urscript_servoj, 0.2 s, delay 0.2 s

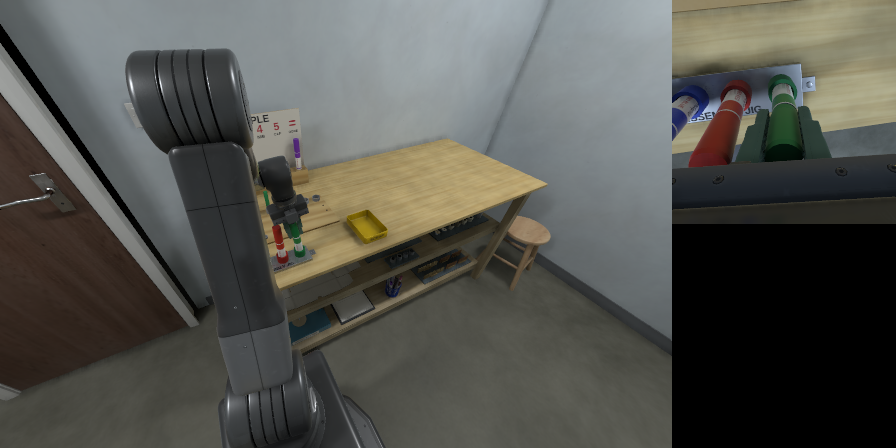R joints 13 31 94 -8 55 -7, 486 -189 937, 0 -11 -99, -2 -99 11, 26. Torso joints 421. Base. Camera -93 -42 1471, 68 -35 -65, -46 -89 0
servoj([0.2232, 0.5336, 1.6337, -0.1337, 0.9532, -0.1222])
rq_move(195)
set_torso([0.421])
set_base([0.000, 0.000, 0.0000])

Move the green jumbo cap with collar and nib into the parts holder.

servoj([0.2554, 0.5306, 1.5948, -0.0619, 1.0046, -0.1988])
rq_move(253)
set_base([0.000, 0.000, 0.0009])
